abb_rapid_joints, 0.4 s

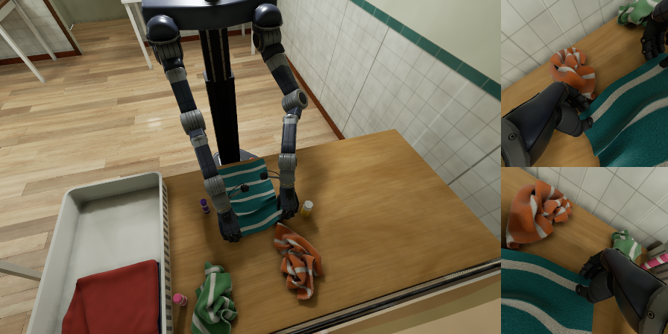R joints -8 54 4 20 3 -37 7, 718 -89 833, 0 17 -99, 100 0 0, 19, tips 15 30 124, 21 63 125, 4 64 126, -12 65 122, -28 66 109. L joints 14 52 -64 39 38 -39 31, 681 106 834, -2 -17 -98, -100 0 2, 18, tips 15 -31 124, 21 -64 125, 4 -64 125, -12 -65 121, -27 -66 109. Torso joints 670. Base. Camera 1058 -117 1733, -58 14 -80, 26 97 -1
T_ROB_R: MoveAbsJ [-8.4,54.4,3.7,20.0,2.9,-36.5,6.7], vmax, fine, tool0;
T_ROB_R: g_MoveTo 18.8;
T_ROB_R: Set_thumb [15.0,29.8,124.4];
T_ROB_R: Set_index [20.6,63.4,125.0];
T_ROB_R: Set_middle [4.1,63.7,125.6];
T_ROB_R: Set_ring [-12.5,64.9,121.9];
T_ROB_R: Set_little [-27.8,66.3,109.4];
T_ROB_L: MoveAbsJ [13.5,52.5,-63.7,39.4,38.1,-39.3,31.3], vmax, fine, tool0;
T_ROB_L: g_MoveTo 18.0;
T_ROB_L: Set_thumb [15.3,-30.7,123.7];
T_ROB_L: Set_index [20.8,-63.7,125.0];
T_ROB_L: Set_middle [4.1,-63.6,125.3];
T_ROB_L: Set_ring [-12.5,-64.7,121.2];
T_ROB_L: Set_little [-27.5,-66.5,109.0];
Set_torso [670.2];
Set_base [0.0,0.0,0.0];

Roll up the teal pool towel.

T_ROB_R: MoveAbsJ [-8.1,56.5,3.9,13.5,3.3,-31.8,5.9], vmax, fine, tool0;
T_ROB_R: g_MoveTo 19.1;
T_ROB_R: Set_thumb [14.9,29.3,124.5];
T_ROB_R: Set_index [20.5,63.9,125.1];
T_ROB_R: Set_middle [4.1,63.9,125.7];
T_ROB_R: Set_ring [-12.5,64.8,121.9];
T_ROB_R: Set_little [-27.8,66.2,109.4];
T_ROB_L: MoveAbsJ [11.7,52.2,-63.1,35.4,39.1,-35.4,29.5], vmax, fine, tool0;
T_ROB_L: g_MoveTo 19.7;
T_ROB_L: Set_thumb [15.2,-29.5,123.9];
T_ROB_L: Set_index [20.8,-64.3,125.1];
T_ROB_L: Set_middle [4.1,-64.4,125.6];
T_ROB_L: Set_ring [-12.4,-64.8,121.1];
T_ROB_L: Set_little [-27.4,-66.5,109.0];
Set_base [-0.2,0.0,0.0];
